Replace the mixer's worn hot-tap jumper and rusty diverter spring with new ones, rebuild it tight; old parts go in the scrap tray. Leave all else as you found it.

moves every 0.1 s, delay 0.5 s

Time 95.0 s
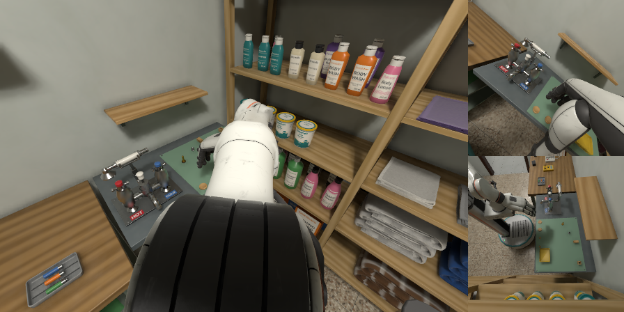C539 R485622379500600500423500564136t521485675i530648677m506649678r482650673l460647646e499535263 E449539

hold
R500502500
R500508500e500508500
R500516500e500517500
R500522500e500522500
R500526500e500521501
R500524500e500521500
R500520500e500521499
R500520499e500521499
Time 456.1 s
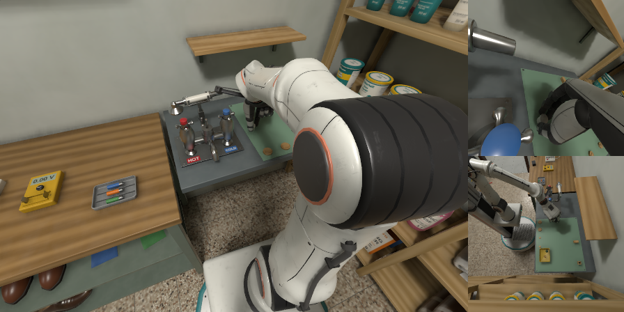C549 R521623407500600500533500594016t522548676i534586678m509585678r486559581l469559573e528531275 E483549

R468460482
R462469479
R456479476
R454488474
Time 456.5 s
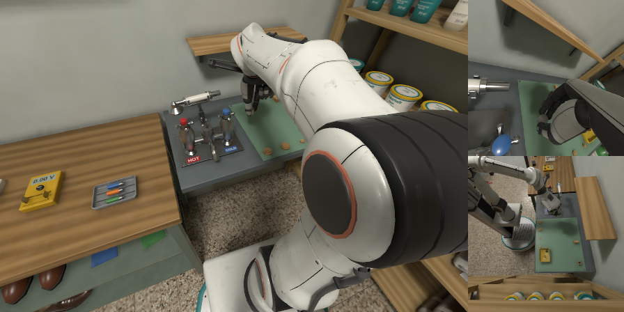C549 R516601404500600501533499594016t522548676i534586678m509585678r486561579l469559572e529531269 E483549

R453499473
R455507475
R464514480
R476517486
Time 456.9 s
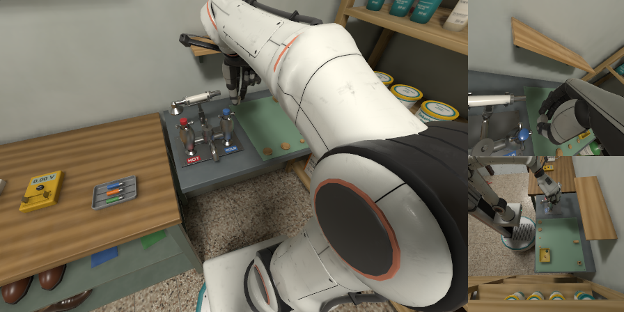C549 R500587395501600501534498594016t522548676i533586678m508585678r486561579l469559572e531531266 E483549

R488517492
R497513498
R500507500t501517495i499492497m500491496
Rt500514496i499494498m500493497
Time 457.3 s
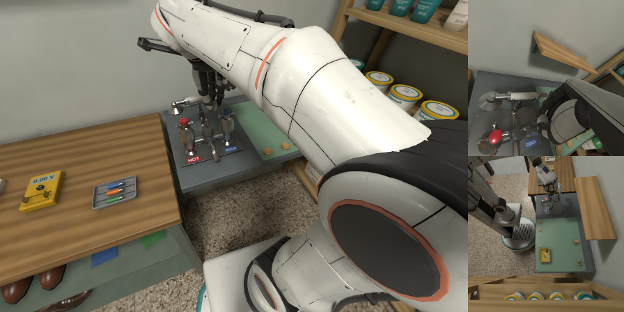C549 R481589385501600501534498594016t522548676i533585678m508585678r486561579l469559572e532531266 E483549

hold
hold
hold
hold
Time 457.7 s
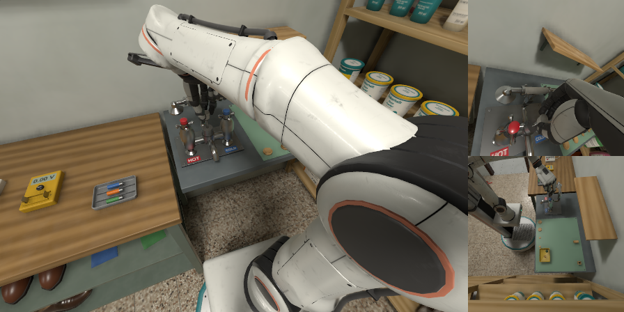C549 R478594383501600500533499594016t522548676i534585678m508585678r486561579l469559572e532531267 E483549

R500501500500500501500
R500503500
R501504500
R501499500
Rt501516495i499492497m500492496
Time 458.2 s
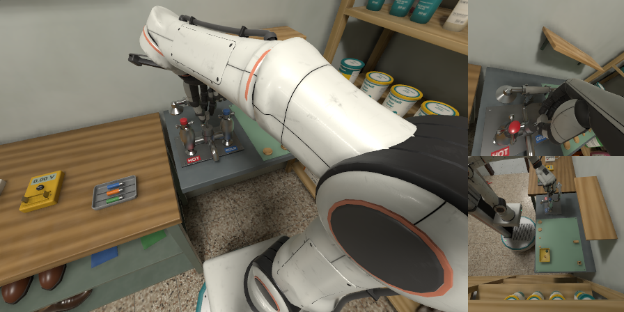C549 R478594383500600500533500594016t521548677i534586678m509585678r486561579l469559572e532531267 E483549

hold
hold
Ri498493498
hold
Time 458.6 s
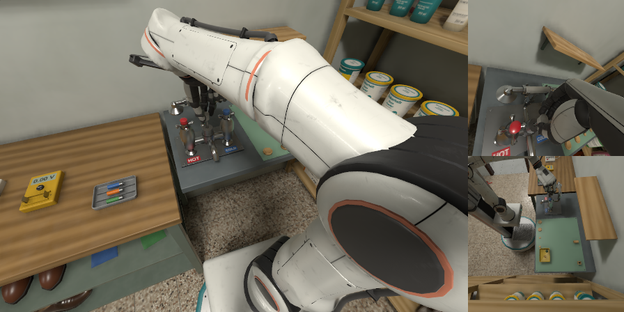C549 R477595383499600500533500594016t521548677i534586678m509585678r486561579l469559572e532531267 E483549

hold
R500500500t501514496i499493498m500492497
R500502501
hold
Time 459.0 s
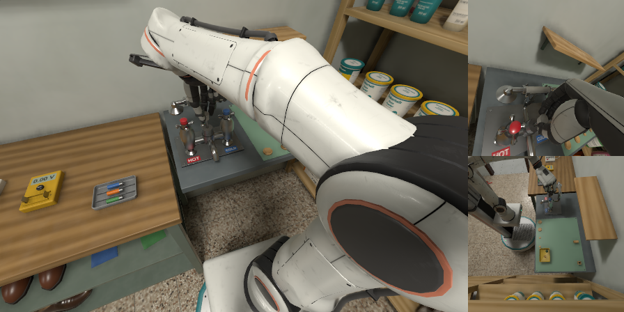C549 R477595383500600500533500594016t521548677i534585677m509585678r486561579l469559572e532531267 E483549

R499501499t501515496
R500502497t501517495i498492498m499491497
R502502497t501519494i498491497m499490496
R503501498t501520494i498490497
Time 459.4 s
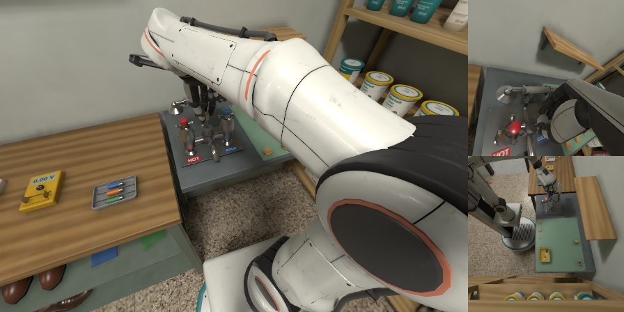C549 R477595383500600500533500594016t522548676i534586678m509585678r486561579l469559572e532531267 E483549

R504502499
R503501501t501517495i499492498m500491497
R501499503t501514496i499493498m500492497
hold
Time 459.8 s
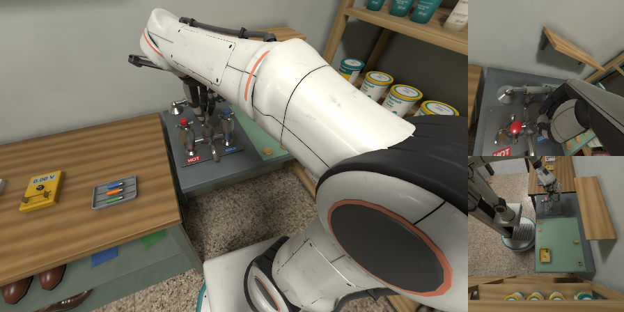C549 R477595383500600501533500594016t522548676i533586678m509585678r486561579l469559572e532531266 E483549

R498500501
hold
R500499498
hold
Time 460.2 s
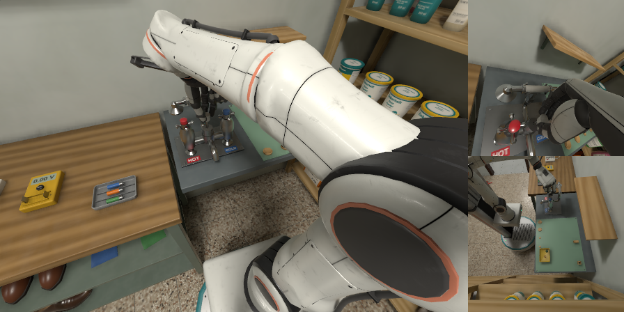C549 R478596383499600500533500594016t521548677i534586678m509585678r486561579l469559572e532531266 E483549

hold
hold
hold
R501500499
